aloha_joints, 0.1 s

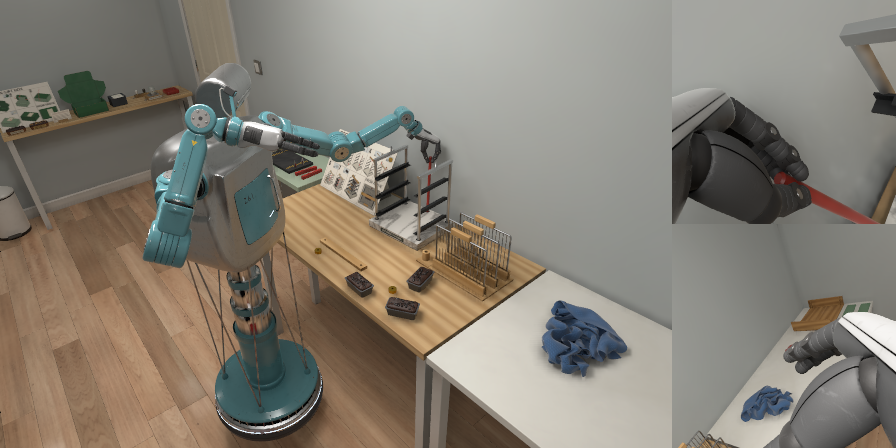R joints 89 56 -25 123 80 -90 105, 419 -196 1459, 35 80 -49, 92 -39 1, 96, tips 15 -12 123, 21 106 124, 4 106 125. L joints 49 41 15 57 17 -74 -1, 533 654 1058, 2 1 -100, -83 -56 -2, 3, tips 15 -36 124, 24 -52 125, 6 -56 126. Torso joints 404. Base. Camera 952 -1103 1871, -38 76 -52, 91 40 -8
[0.858, 0.721, 0.267, 0.986, 0.293, -1.298, -0.016, 0.04, 0.015, -0.036, 0.124, 0.024, -0.052, 0.125, 0.006, -0.056, 0.126, 1.560, 0.972, -0.430, 2.153, 1.393, -1.575, 1.841, 1.00, 0.015, -0.012, 0.123, 0.021, 0.106, 0.124, 0.004, 0.106, 0.125, 0.404, 0.000, 0.000, 0.000]

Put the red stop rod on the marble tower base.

[0.840, 0.716, 0.273, 0.992, 0.294, -1.288, -0.013, 0.00, 0.014, -0.042, 0.122, 0.023, -0.051, 0.124, 0.006, -0.052, 0.124, 1.560, 0.972, -0.430, 2.153, 1.393, -1.575, 1.841, 1.00, 0.015, -0.012, 0.123, 0.021, 0.106, 0.124, 0.004, 0.106, 0.125, 0.404, 0.000, 0.000, 0.000]
